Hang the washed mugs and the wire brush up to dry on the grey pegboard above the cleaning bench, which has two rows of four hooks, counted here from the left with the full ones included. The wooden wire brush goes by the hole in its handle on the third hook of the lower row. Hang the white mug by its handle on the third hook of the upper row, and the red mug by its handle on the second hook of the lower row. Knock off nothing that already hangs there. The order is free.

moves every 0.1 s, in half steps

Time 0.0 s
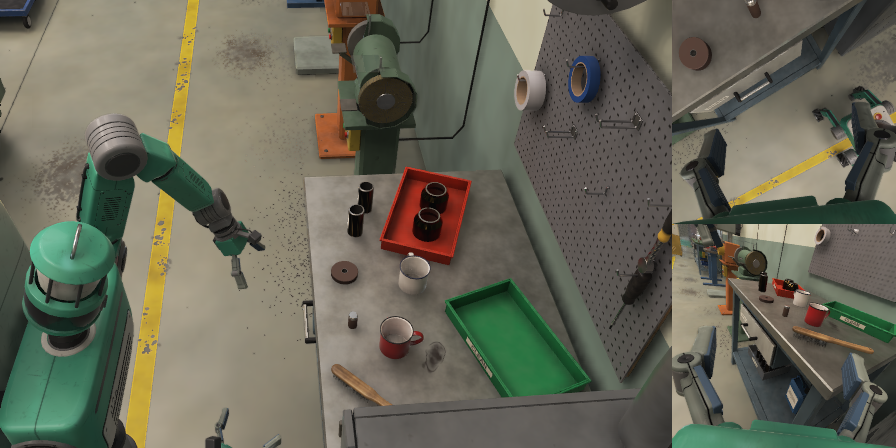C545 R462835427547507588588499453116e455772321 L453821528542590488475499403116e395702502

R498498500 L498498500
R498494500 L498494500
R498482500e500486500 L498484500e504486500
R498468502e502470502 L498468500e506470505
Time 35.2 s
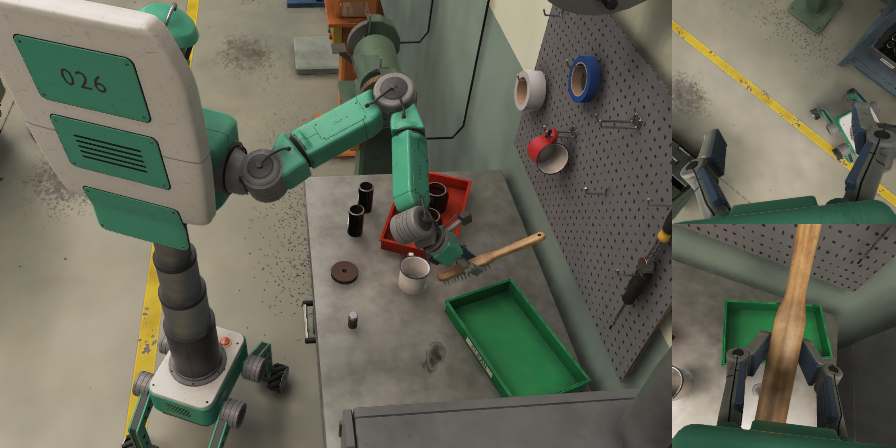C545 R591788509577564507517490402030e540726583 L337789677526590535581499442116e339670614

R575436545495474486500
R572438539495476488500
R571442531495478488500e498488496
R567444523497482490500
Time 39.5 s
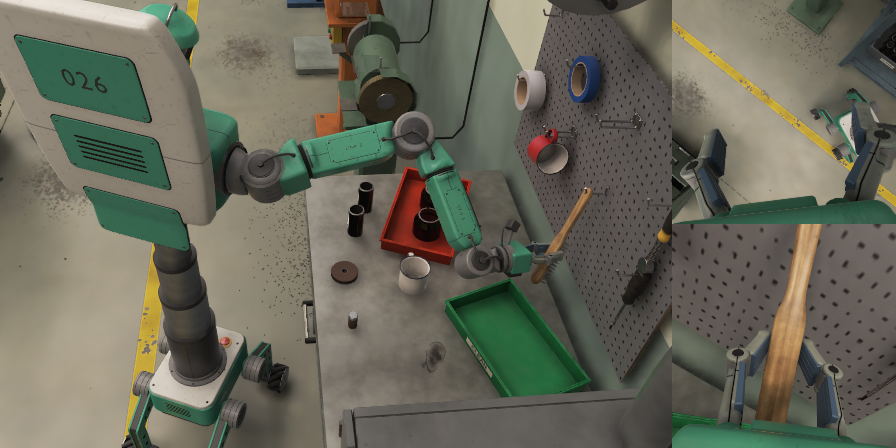C545 R641793521596507527527468409030e550740566 L337789677526590535581499442116e339670614

R526514499502502478500
R526512503504502478500
R525512508508502479500e510522459
R521512512512502483500
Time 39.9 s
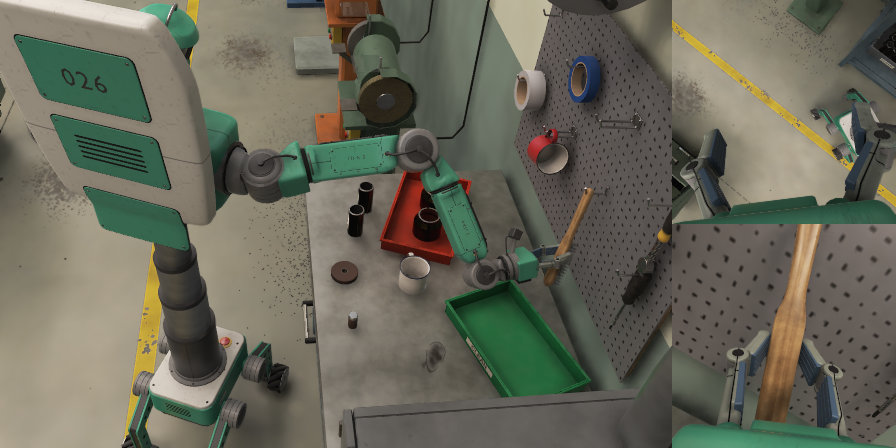C545 R647796523596489525521468408030e552746558 L337789677526590535581499442116e339670614

R518512518516504484500
R516510522519504486500e503526488
R517508524519504488500e504536498
R517508526521504488500e502540504
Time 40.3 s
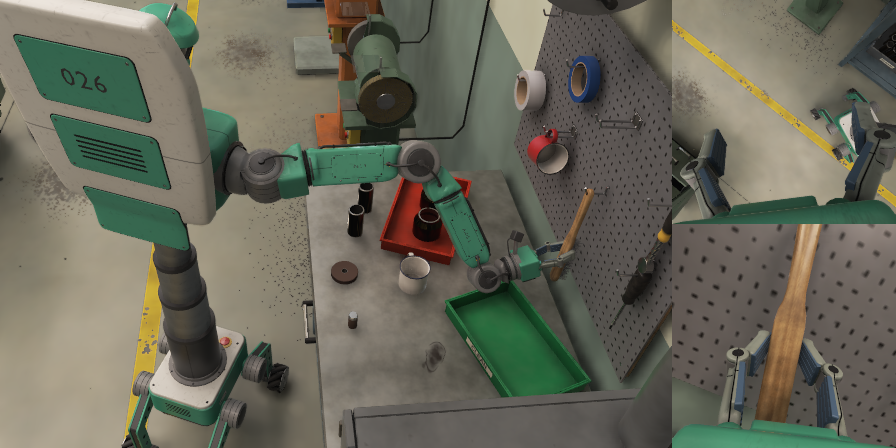C545 R651798527595477521516477404030e553751555 L337789677526590535581499442116e339669615

R517506528521504488500e502538504
R517504526519504488500e498536498
R517502524519504488500e498534498
R514500521515502490500e496532504
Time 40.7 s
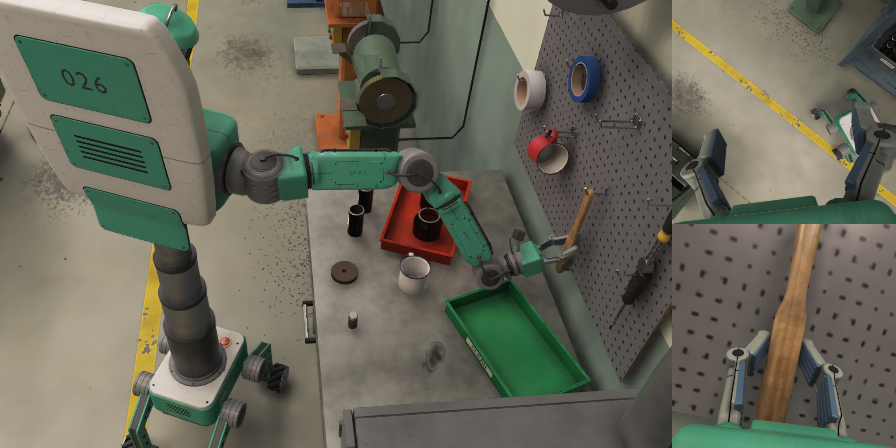C545 R656800534592464513511492401030e553758556 L337788677526590535581499442116e339670614

R510498515511502493500e496526504
R503496508508502497500e498516504
hold
hold
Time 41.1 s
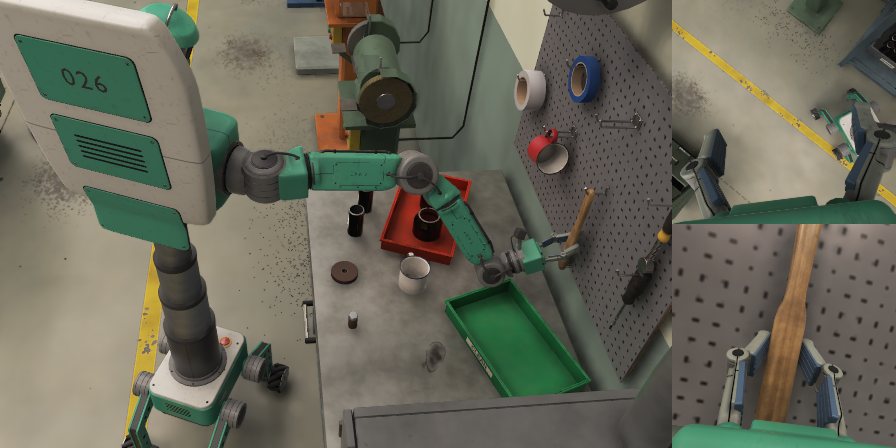C545 R657800536592461510509495401030e553761557 L337789677526590535581499442116e339669614

hold
R496496498502500500528
hold
hold
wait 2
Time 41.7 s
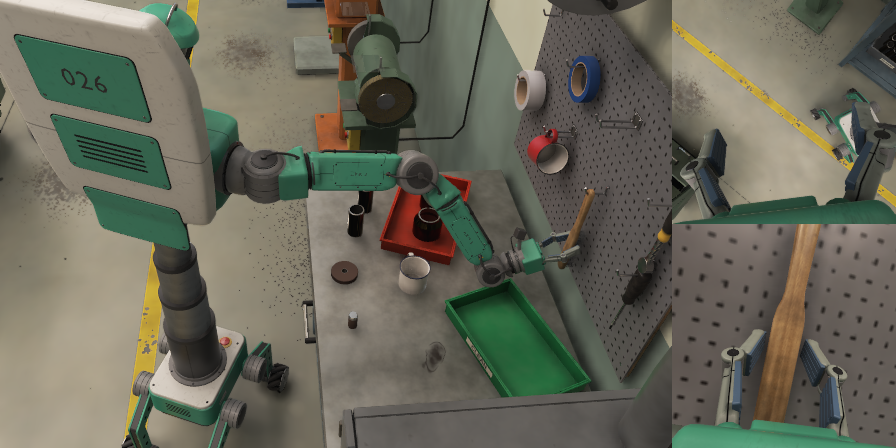C545 R657800536592461510509496401041e553761557 L337789677526590535581499442116e339669614

hold
hold
R488494499
R478494498
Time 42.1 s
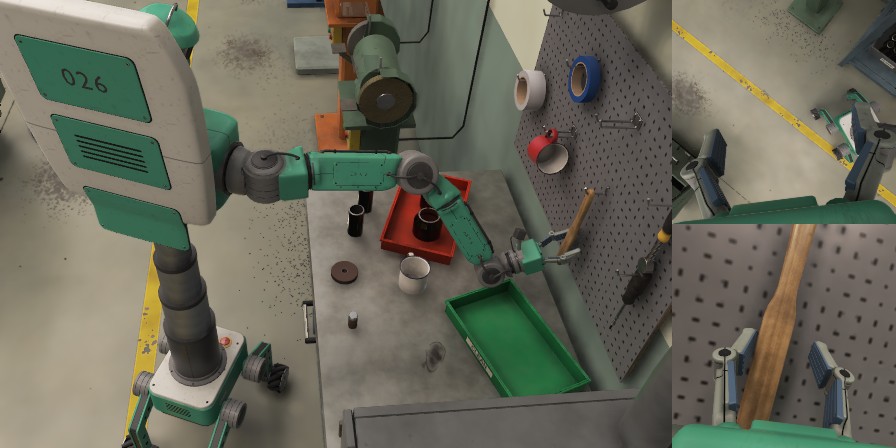C545 R657800536592461510509496401058e553761557 L337789677526590535581499442116e339670614

R459494496
R441494494
R427494493
R423494494
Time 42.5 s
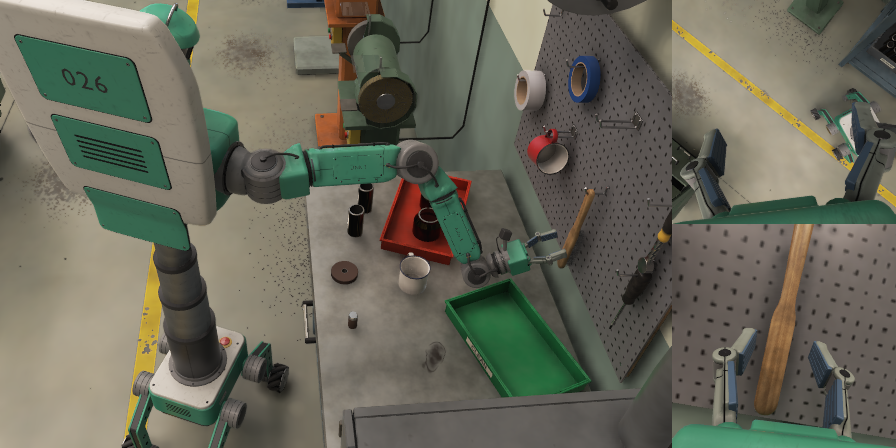C545 R648800535592462510509496401058e552755562 L337789677526590535581499442116e339670614

R431496493e497484512
R445496494e499490506
R469496495e500494498
Re500500498
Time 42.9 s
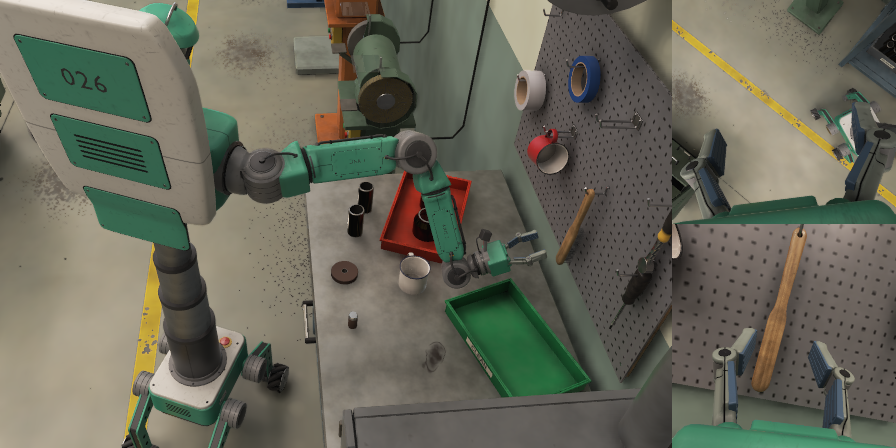C545 R634800534592462510509496401058e551751565 L337789677526590535581499442116e339669614

R498496498
hold
hold
hold
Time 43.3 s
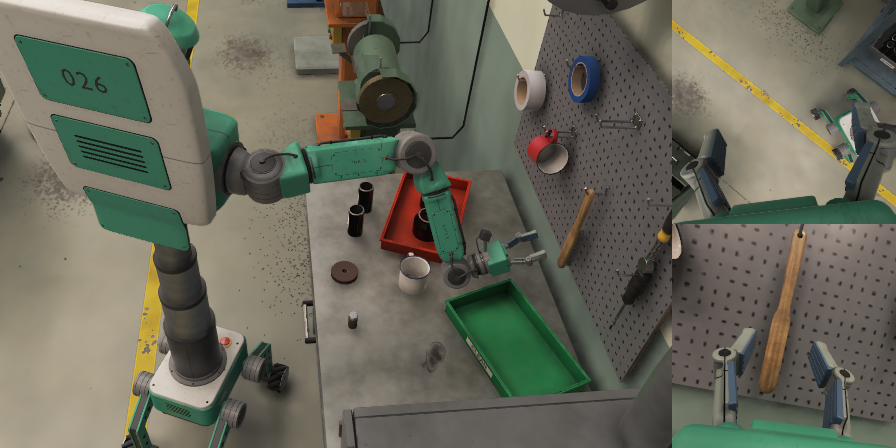C545 R635800534592461510509496401058e551752565 L337789677526590535581499442116e339670614

R490498499500498502482
R484502500499498506500
R472508503499500510500
R460514506497500514500
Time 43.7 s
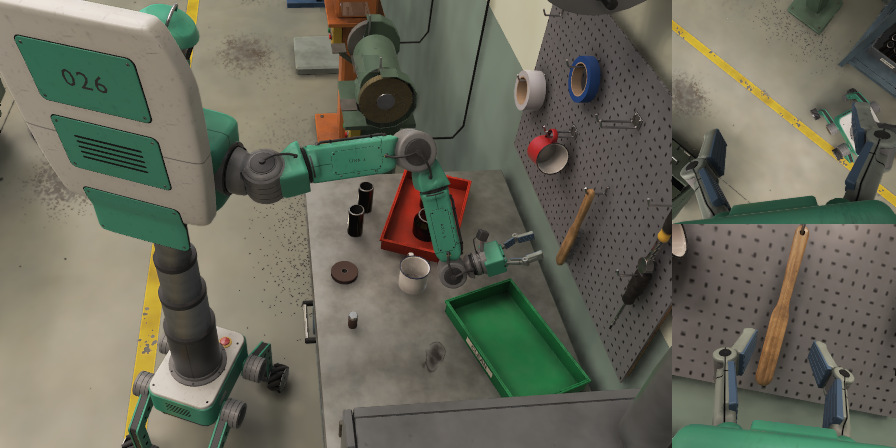C545 R632802534593465511510496401051e551751567 L337789677526590535581499442116e339670614

R446522507498498520500
R437528508497498526500
R425532510497498530500e487478533
R417538510495498535500e487476531
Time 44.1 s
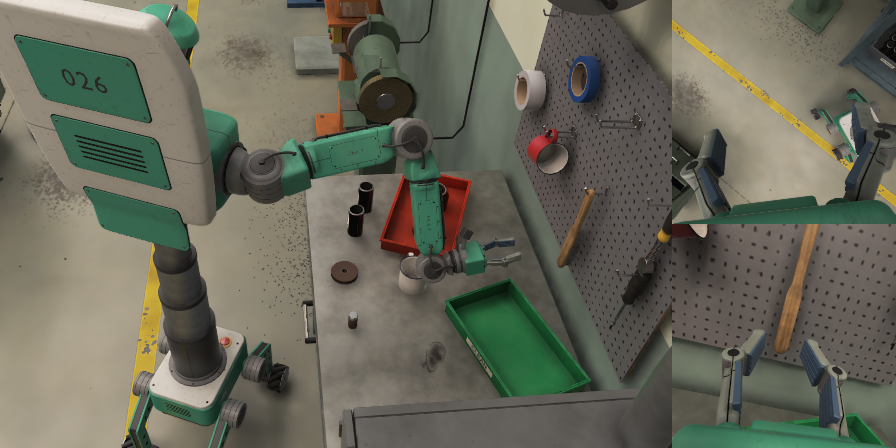C545 R619808536598484513512496401040e548747574 L337789677526590535581499442116e339670614

R413540513496498537500e485480534
R411540513496498537500e485486532
R411540513496498537500e485488530
R413542511496498537500
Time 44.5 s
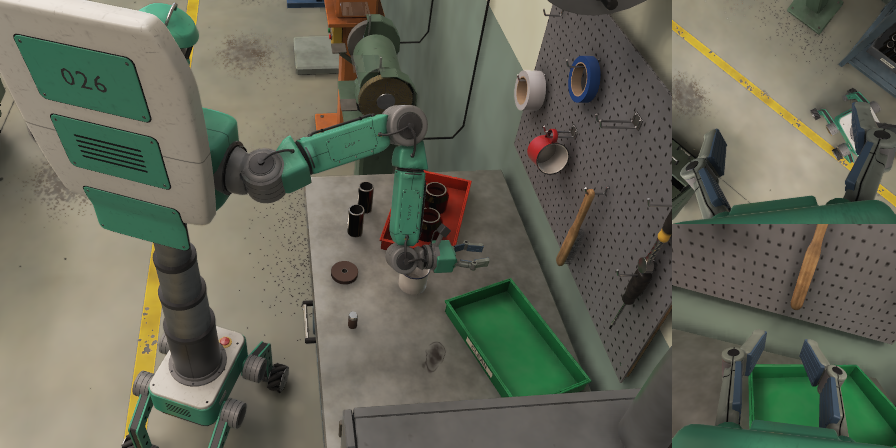C545 R600817539598511514514496401040e545742581 L337789677526590535581499442116e339669614

R413542511496498537500
R411542513496498539500e485494526
R411542513496498539500e486492522
R411542513496498537500e488496519
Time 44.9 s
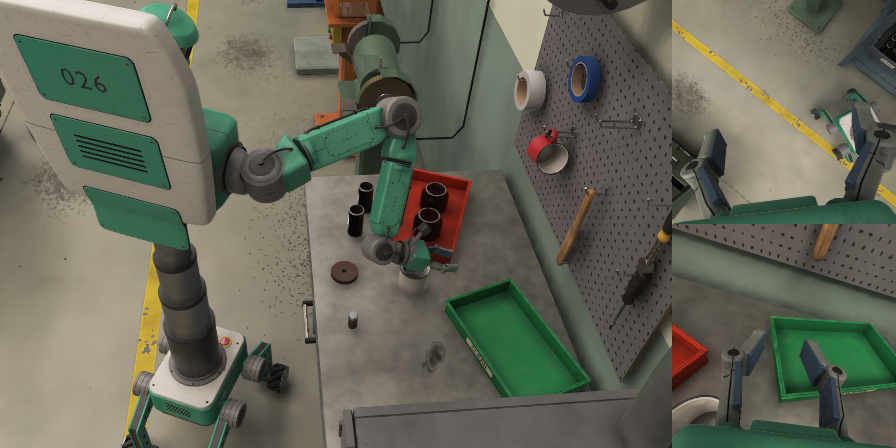C545 R582827542592537514516497401040e542741586 L337789677526590535581499442116e339670614

R413542511496496537500
R415540511496496537500
R423536510497498532500e490498519
R431530511497498528500e491496513
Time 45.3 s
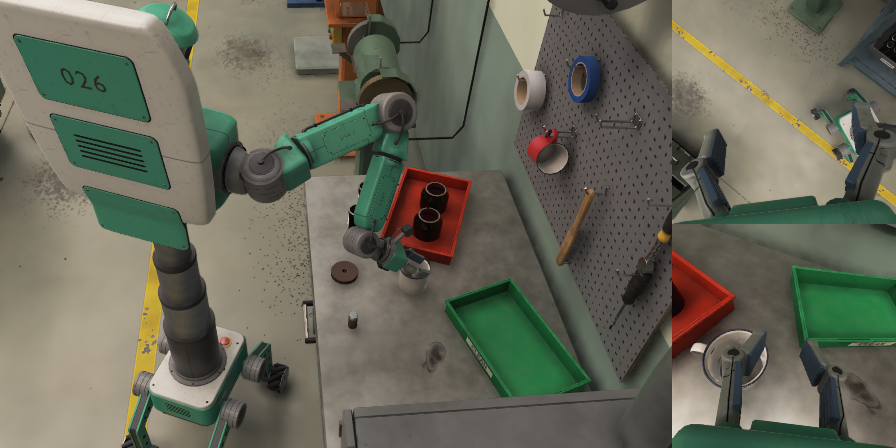C545 R564836545579560514519499402040e540741591 L337789677526590535581499442116e339669614

R442524508498498524500e493496511
R452520505498500520500e493498511
R472510503499500512500e495498509
Re498496502
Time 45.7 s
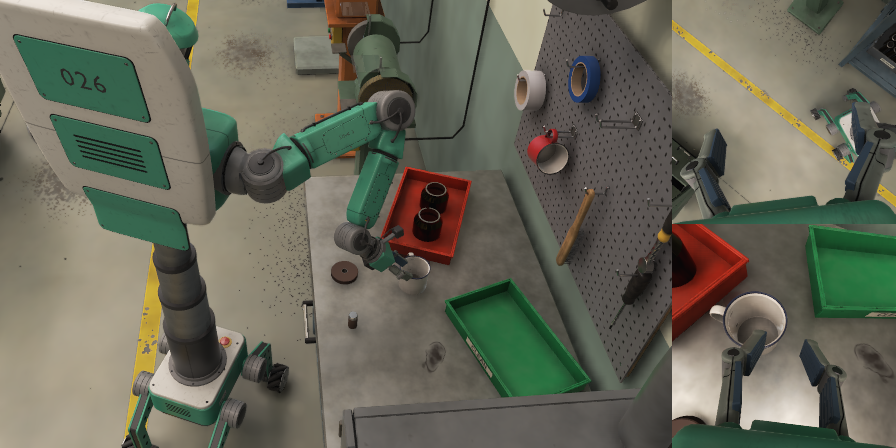C545 R555841546570570514519500402040e538741593 L337789677526590535581499442116e339669614

R498498498
hold
hold
R500500498
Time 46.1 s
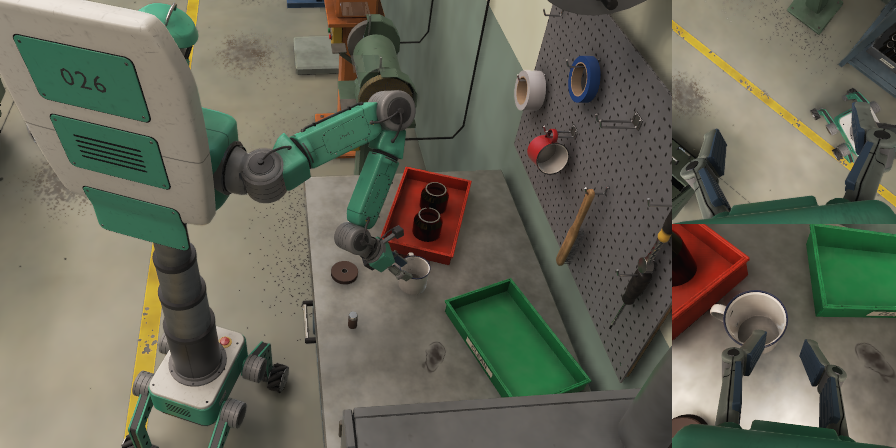C545 R555841546569571514520500402040e539741592 L337789677526590535581499442116e339669614

R504508500
R512518501
R518526500500498500500
R524532502
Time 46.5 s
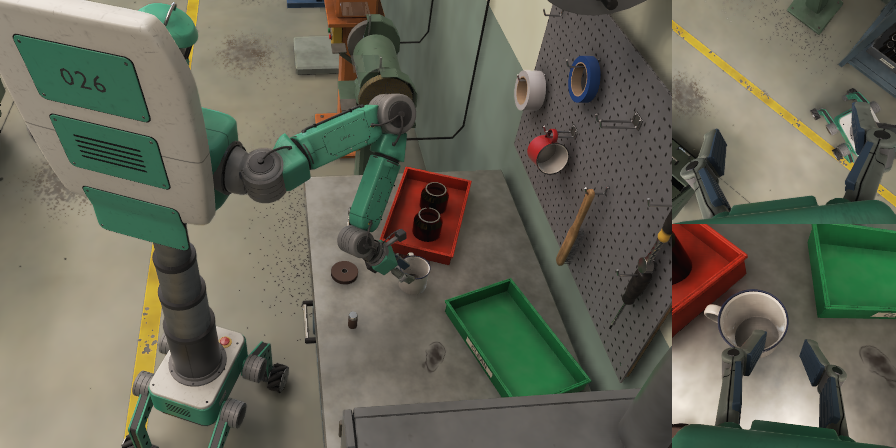C545 R557845547569571515520500402040e540744592 L337789677526590535581499442116e339669614

R528534503e507520491
R527532505e507516491
R524526504e504514498
R519520504e502514498
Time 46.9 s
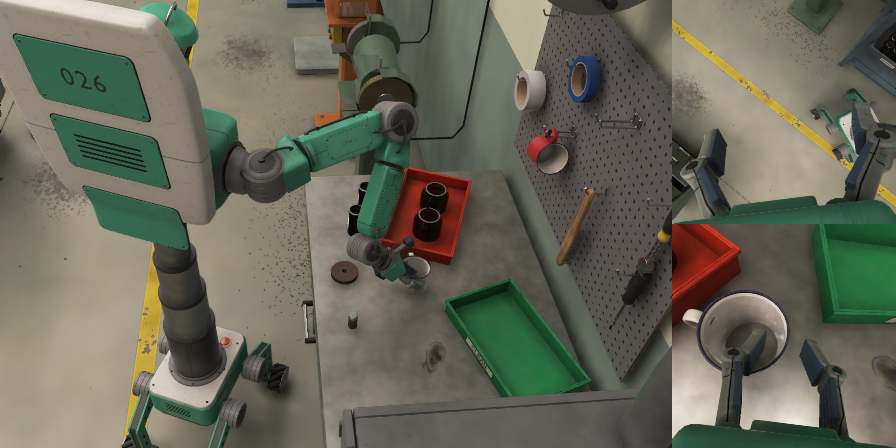C545 R564853548569571515520500402040e541748590 L337788677526590535581499442116e339669614

R514514503e502506500
R508504501e502502496
hold
hold
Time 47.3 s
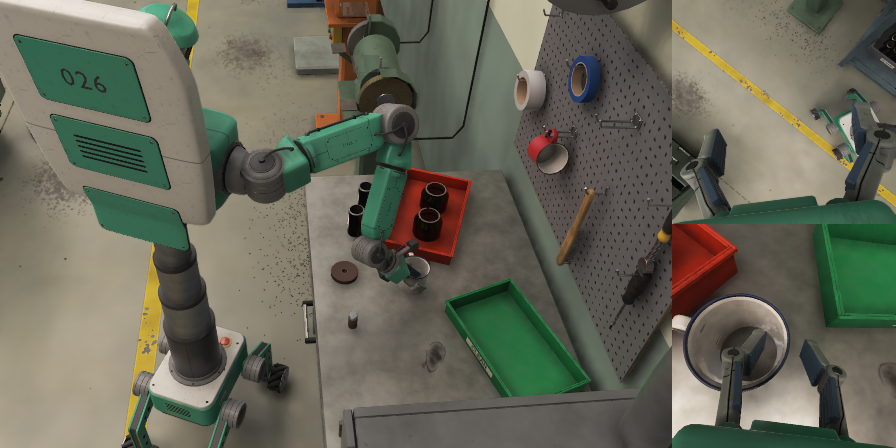C545 R566855548569571515520500402040e541749589 L337789677526590535581499442116e339670614

R496496498500498500460
hold
hold
hold
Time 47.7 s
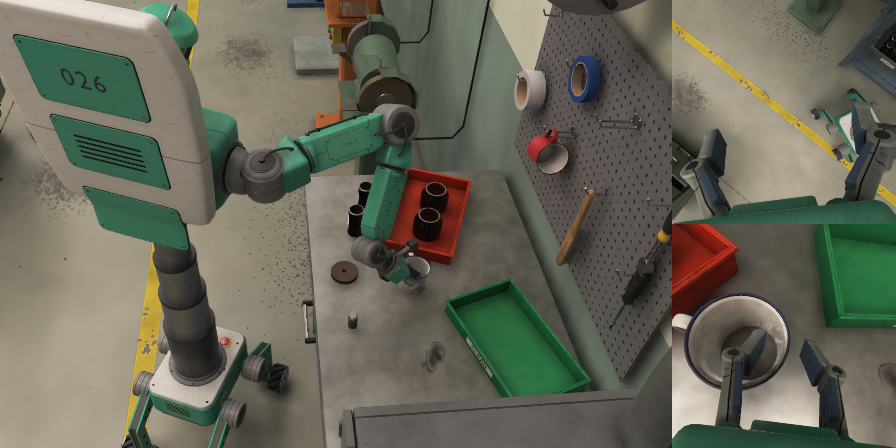C545 R566855548569571515521500402040e542749589 L337789677526590535581499442116e339670614

hold
hold
hold
hold
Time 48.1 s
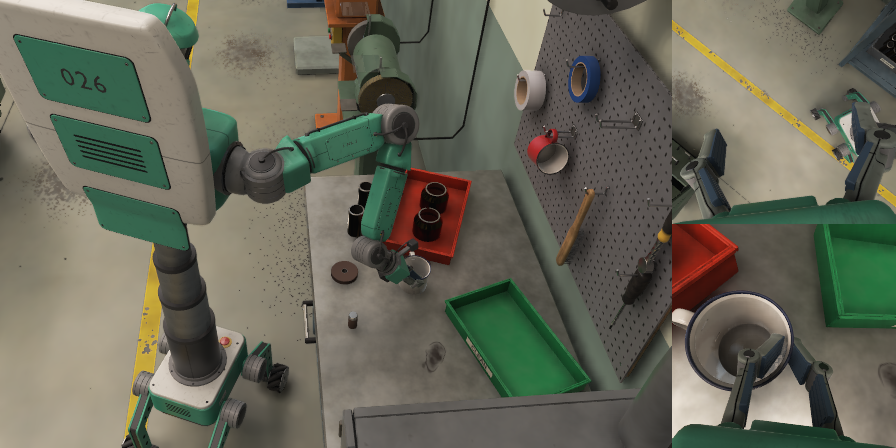C545 R566855548569571515521500402004e542749589 L337789677526590535581499442116e339670614

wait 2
R498492500
R498486500
R498474498502502500500
R498462496
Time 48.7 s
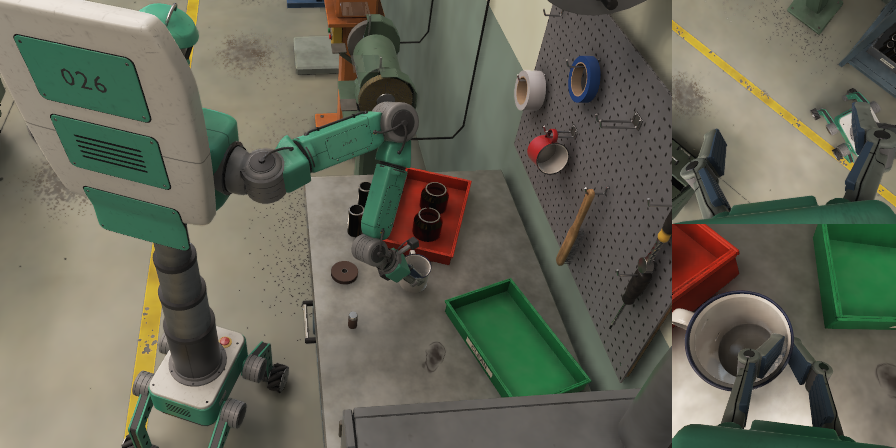C545 R566854548569571515521500402004e541747590 L337789677526590535581499442116e339670614

R502444498506504503500
R506430497513506507500e489428493
R510414495517508508500e486410483
R513404491521510510500e480400480
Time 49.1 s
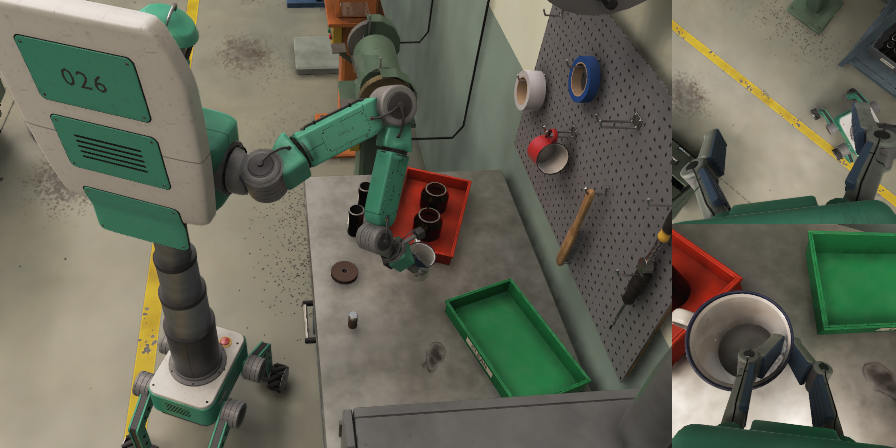C545 R568839548566573518517509402004e538733589 L337789677526590535581499442116e339670614

R521398490525512513500e473394473
R525396489528514515500e467394467
R529394487530514515500e464398459
R531394485530514515500e461406454
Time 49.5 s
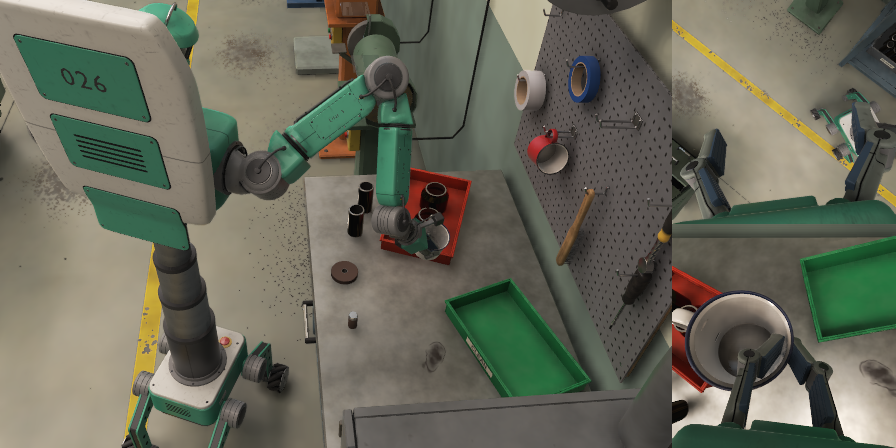C545 R573818546560576527505529405004e531710582 L337789677526590535581499442116e339669614

R532396483532514517500
R536396480532516517500
R536398480530516517500
R534398480530516517500
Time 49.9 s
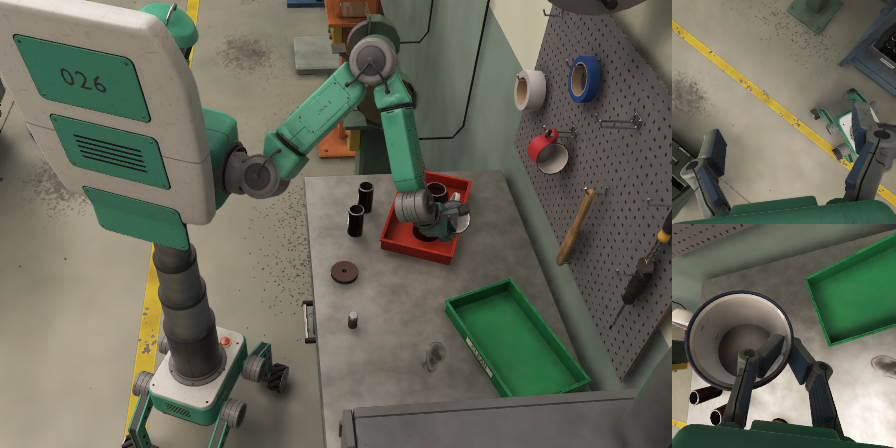C545 R581796542554576537490550414004e523694573 L337789677526590535581499442116e339669614

R534398480530516517500
R536396482532514517500
R536396482532514517500
R534396480532516517500
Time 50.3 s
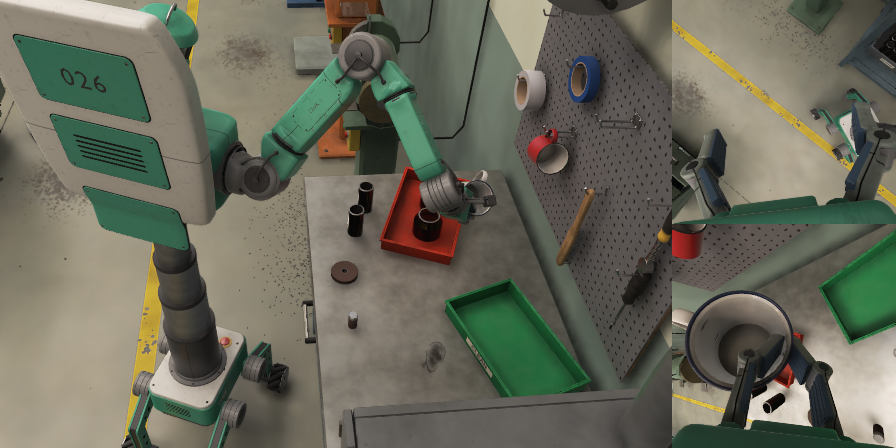C545 R589775538548573548474565428004e519687566 L337789677526590535581499442116e339669614

R534398480532516517500
R534396480532516517500e512506481
R536396480532516517500e518510480
R536398482532514517500e520512476
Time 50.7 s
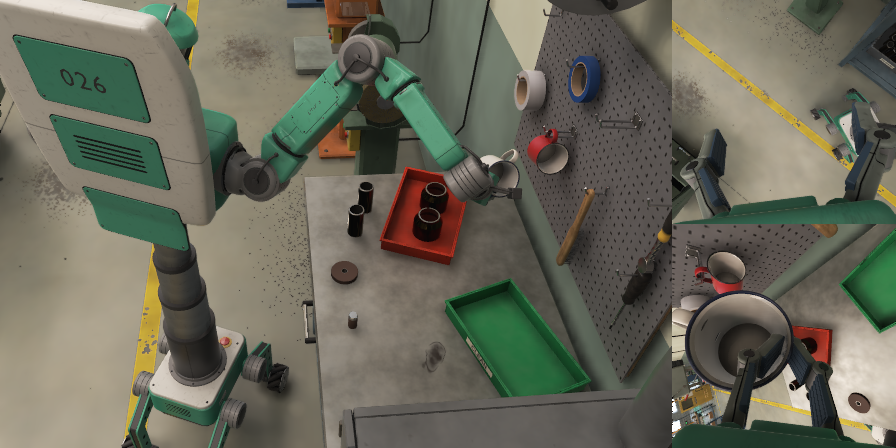C545 R596756534545568557459573445004e520687561 L337789677526590535581499442116e339670614

R536398482532514515500e521512470
R536398482532516515500
R539402484530514515500
R539410486527514513500
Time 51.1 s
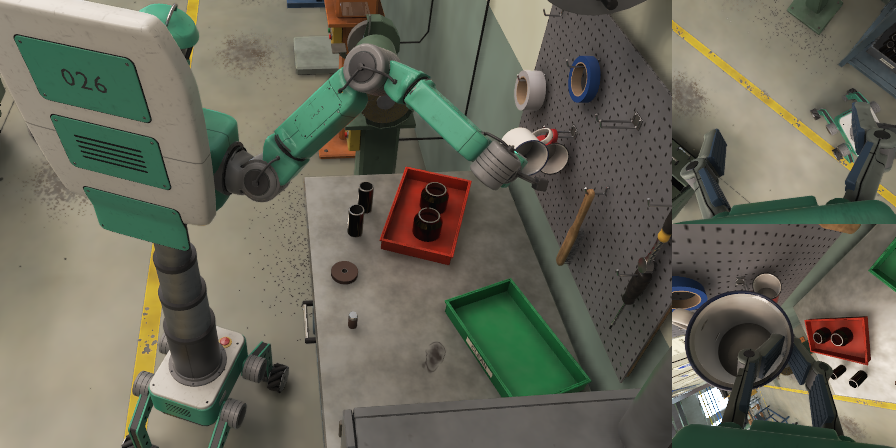C545 R606733530543559568443577470004e522688552 L337789677526590535581499442116e339670614

R543420490525512512500
R546428493523512512500
R546442497519510508500
R542454500517508506500e527528469
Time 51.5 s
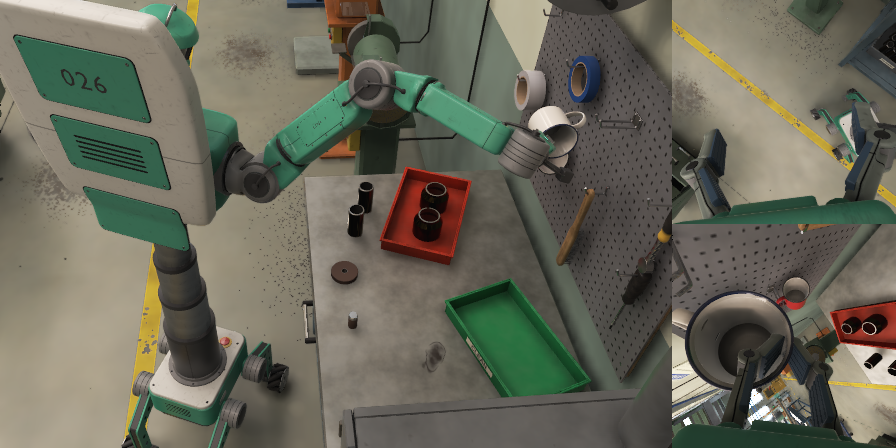C545 R615719529544553573435575485004e526690542 L337789677526590535581499442116e339670614

R536466502513506505500e532532479
R528474503508504503500e526528481
R514484503
R500490498
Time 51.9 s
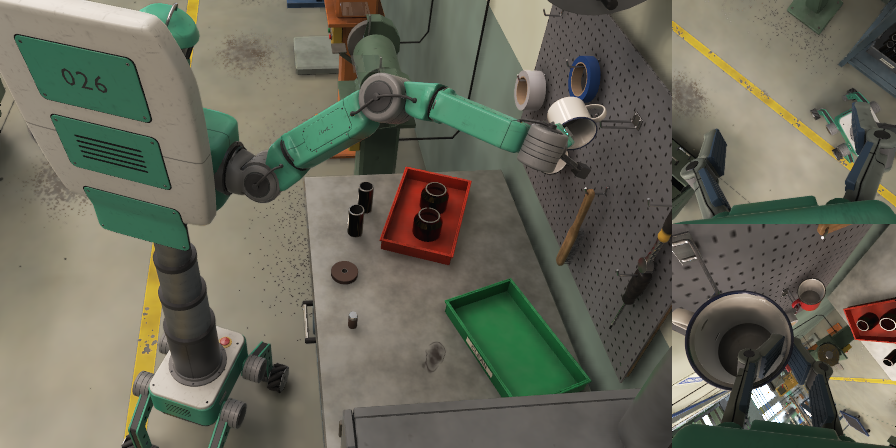C545 R624714530544549575432573493004e530695538 L337789677526590535581499442116e339669615

hold
hold
hold
hold
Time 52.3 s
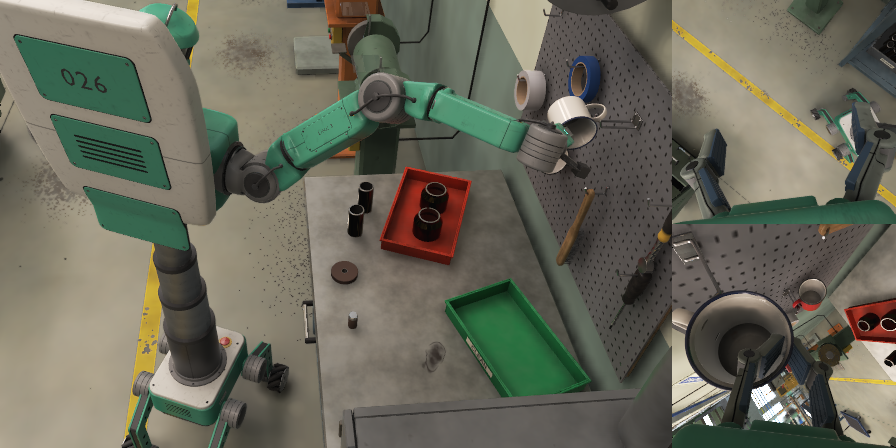C545 R623713530545549575432573493004e530695538 L337789677526590535581499442116e339669615

R500498498
R504502500500498496500
R508506499499496494500
R512510499497496494500
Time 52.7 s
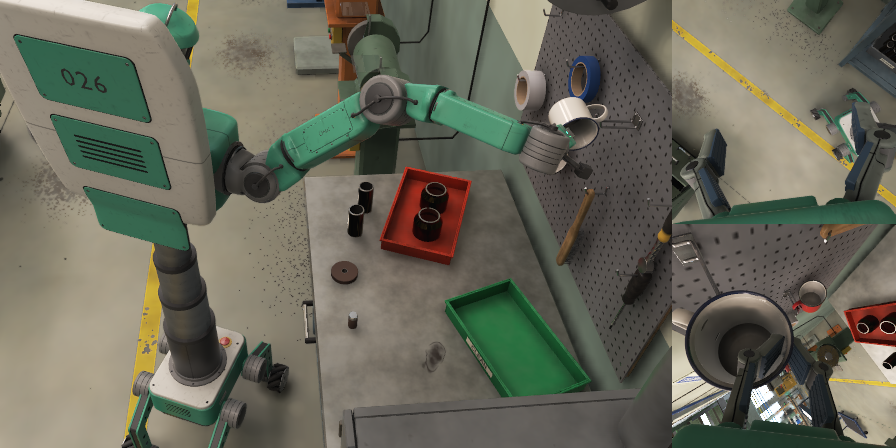C545 R625715530545548575433574492004e531696538 L337789677526590535581499442116e339669615

R514516501497496492500
R516520500497496490500
R516520498499498488500e520526500
R514518499499498486500e521528506
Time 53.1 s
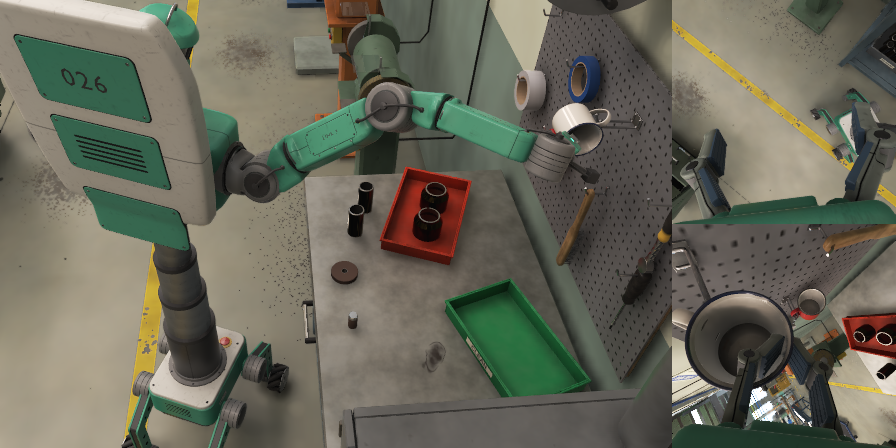C545 R629719530546547575439578488004e534700537 L337789677526590535581499442116e339669615

R514518497500498482500e519524504
R516516496500498478500
R518514494498496476500e514524501
R518514494495496474500e520530502
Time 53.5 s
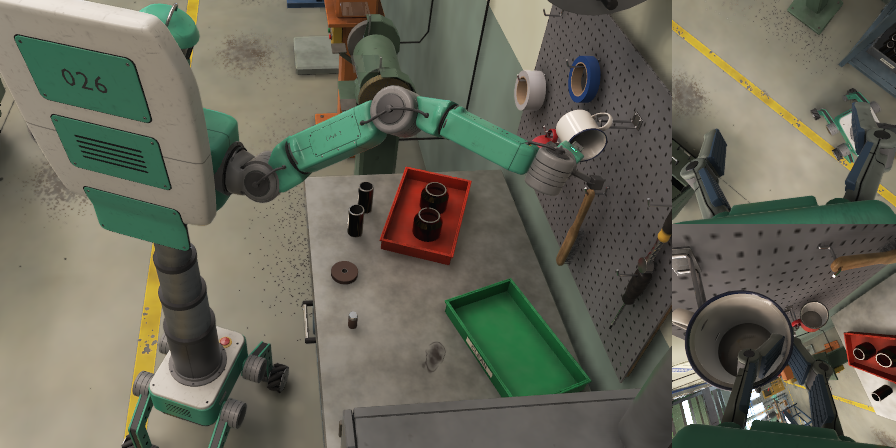C545 R634724530550541576451586486004e537704538 L337789677526590535581499442116e339670615

R519514494495496472500e518528498
R520510496495496472500
R521506494495496470500
R521502494493496471500e519532488
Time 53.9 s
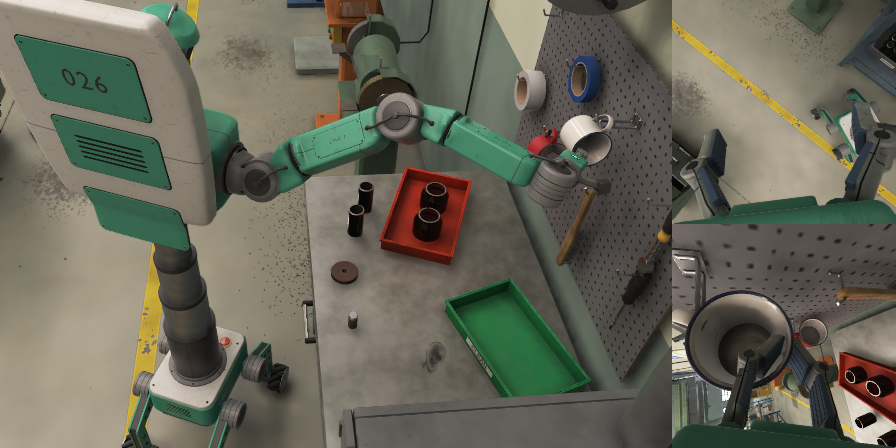C545 R638727529555535576467593481004e540708538 L337789677526590535581499442116e339670615

R523502492491496471500e523540492
R523502494491496471500
R523502494491496471500
R521502494491496475500
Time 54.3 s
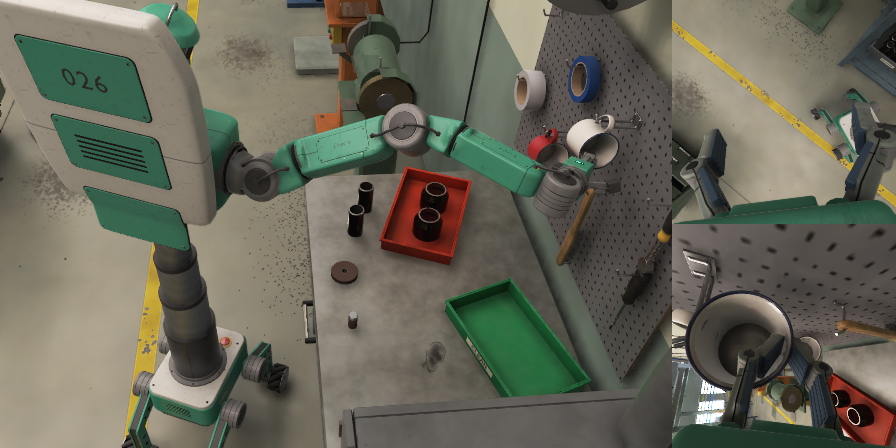C545 R645729528559527576491596473004e543714536 L337789677526590535581499442116e339669615

R518498494492498479500
R516498494492500481500
R516496496492500483500
R514498497493498487500
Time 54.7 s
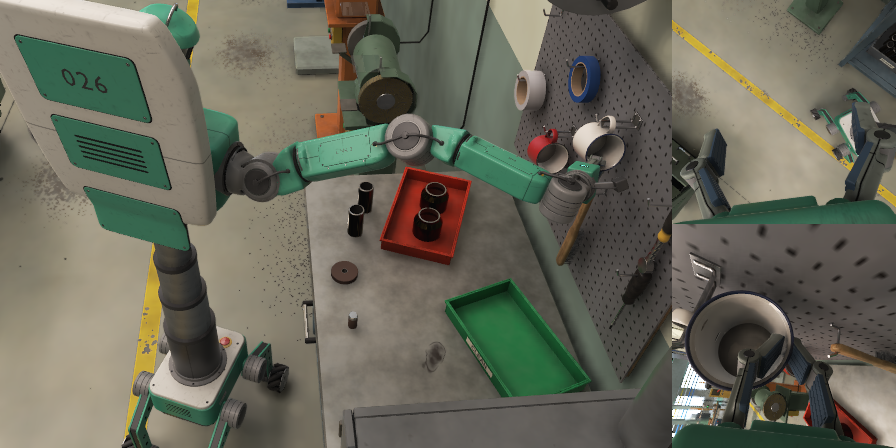C545 R650729527562523575505594467004e545718533 L337789677526590535581499442116e338669615

R512498495495498488500
R508498495497500492500
hold
R494494499500500498500
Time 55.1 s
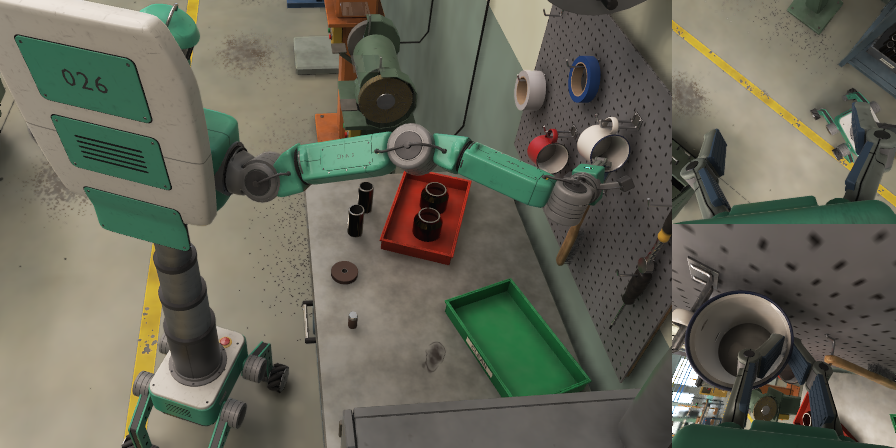C545 R653730527562522575511593464004e546721530 L337788677526590535581499442116e338669615

hold
R494494499
hold
hold
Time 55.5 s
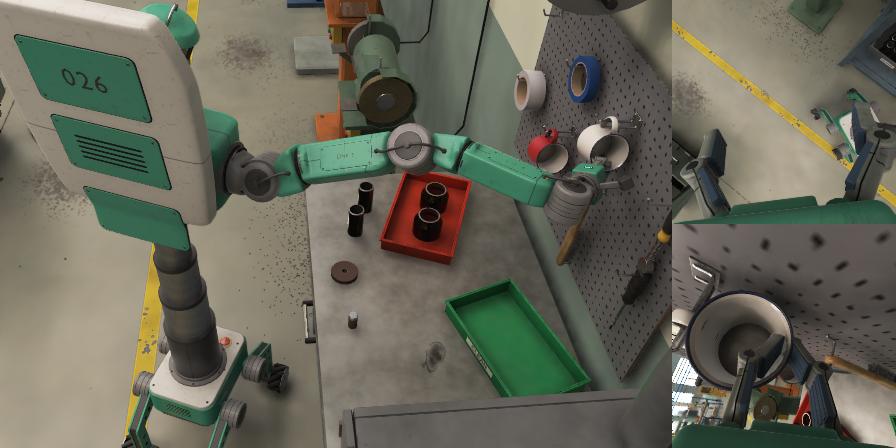C545 R653730527562522575511592463004e546721530 L337789677526590535581499442116e338669615

hold
hold
hold
R492496499
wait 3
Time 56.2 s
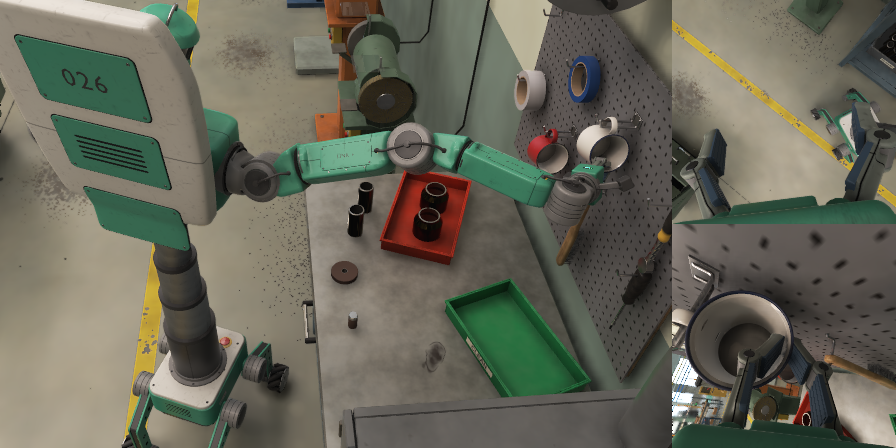C545 R653730527562522575511592464004e545721530 L337789677526590535581499442116e338669615

R494494499500500500520
hold
hold
hold
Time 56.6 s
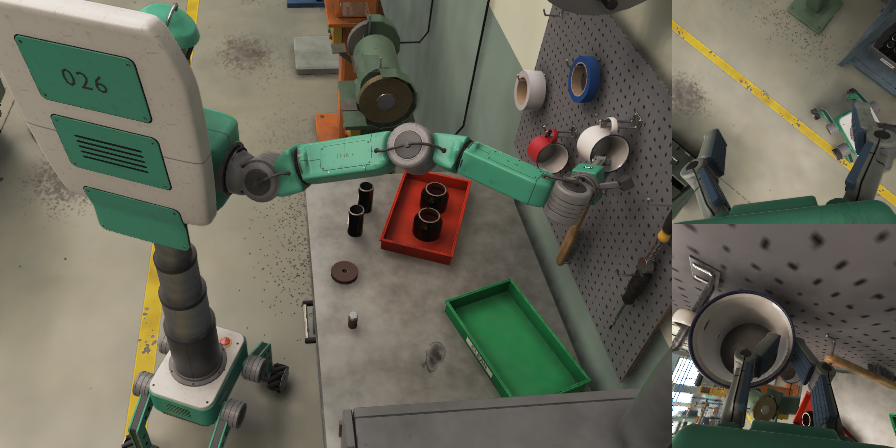C545 R653730526562522575511592463023e546721530 L337789677526590535581499442116e338669615

hold
hold
R494496497
R489496491
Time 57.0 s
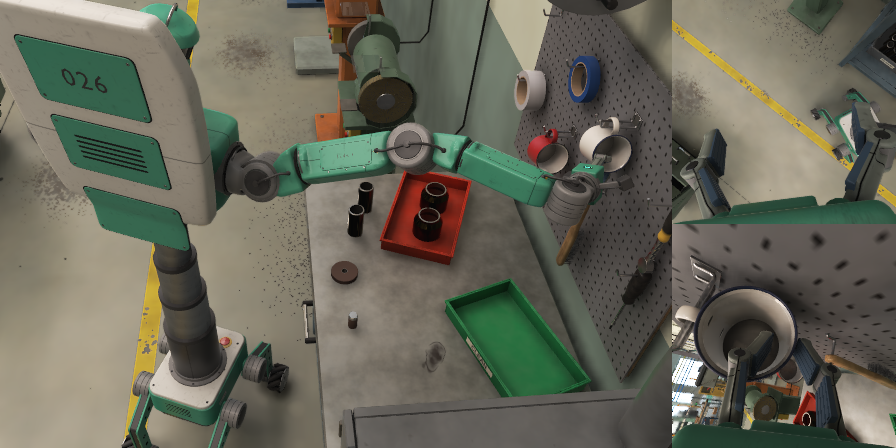C545 R653730526562522575511592463026e545721530 L337789677526590535581499442116e338669615

R480492482e502506500
R471488471e500504500
R460484462
R451482457
